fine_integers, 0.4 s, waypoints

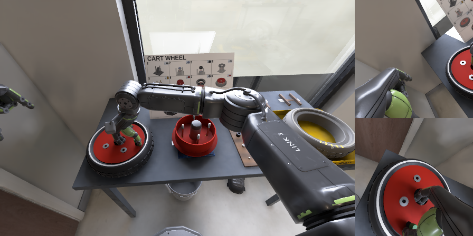R 436 147 67, -11 -29 -95, 29 90 -31, 49, tips 15 15 124, 24 82 125, 7 77 125, -10 43 56, -22 42 51. L 400 407 251, 0 0 -100, -100 1 1, 71, tips 15 12 123, 16 -105 124, 6 -44 74, -10 -40 66, -21 -39 60. Base. Head -4 45. Camera 103 -2 525, 71 -5 -71, -7 -100 0
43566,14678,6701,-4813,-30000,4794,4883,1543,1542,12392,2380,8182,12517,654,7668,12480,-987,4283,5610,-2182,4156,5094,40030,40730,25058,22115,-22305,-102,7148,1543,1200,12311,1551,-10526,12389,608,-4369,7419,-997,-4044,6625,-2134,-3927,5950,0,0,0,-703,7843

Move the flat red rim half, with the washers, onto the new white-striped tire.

43680,14930,6649,-4818,-30020,4715,5495,1525,1220,12402,2378,8633,12533,654,8102,12495,-1010,4226,5591,-2110,4075,5160,40031,40747,25087,22114,-22313,-103,7168,1551,1240,12342,1531,-10464,12460,606,-4341,7438,-1007,-4058,6642,-2111,-3925,5933,1,-3,1,-703,7846
